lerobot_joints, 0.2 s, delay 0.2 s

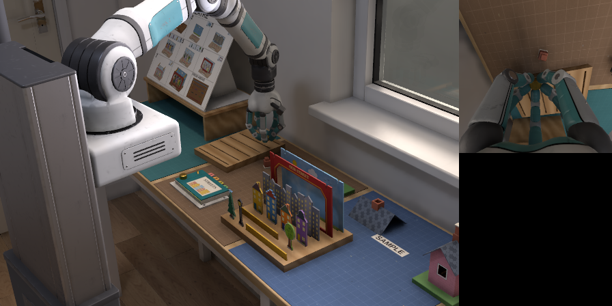R joints -20 71 64 0 45 -92, 687 227 85, 0 0 -100, -37 93 0, 18, tips 0 -17 146, 16 -5 146, 10 14 146, -10 13 146, -16 -5 146. Torso joints 847. Base. Camera -497 -1113 929, 55 71 -45, 77 -63 -5
{"j1.pos": -19.8, "j2.pos": 70.5, "j3.pos": 63.7, "j4.pos": 0.2, "j5.pos": 45.4, "j6.pos": -92.2, "grip.pos": 11, "thumb_x.pos": 0.0, "thumb_y.pos": -17.5, "thumb_z.pos": 146.1, "index_x.pos": 16.5, "index_y.pos": -5.4, "index_z.pos": 146.2, "middle_x.pos": 9.6, "middle_y.pos": 13.8, "middle_z.pos": 145.6, "ring_x.pos": -9.8, "ring_y.pos": 13.1, "ring_z.pos": 145.7, "little_x.pos": -16.1, "little_y.pos": -5.0, "little_z.pos": 146.2, "t1.pos": 846.8, "forward.pos": 0.0, "left.pos": 0.0, "turn_left.pos": 0.0}

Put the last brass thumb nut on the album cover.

{"j1.pos": -24.6, "j2.pos": 60.0, "j3.pos": 85.1, "j4.pos": 0.5, "j5.pos": 34.9, "j6.pos": -124.4, "grip.pos": 2, "thumb_x.pos": 0.0, "thumb_y.pos": -14.0, "thumb_z.pos": 144.9, "index_x.pos": 11.7, "index_y.pos": -3.7, "index_z.pos": 143.8, "middle_x.pos": 8.6, "middle_y.pos": 10.8, "middle_z.pos": 143.6, "ring_x.pos": -7.4, "ring_y.pos": 9.3, "ring_z.pos": 143.7, "little_x.pos": -11.1, "little_y.pos": -3.4, "little_z.pos": 143.9, "t1.pos": 846.8, "forward.pos": 0.0, "left.pos": 0.0, "turn_left.pos": 0.0}
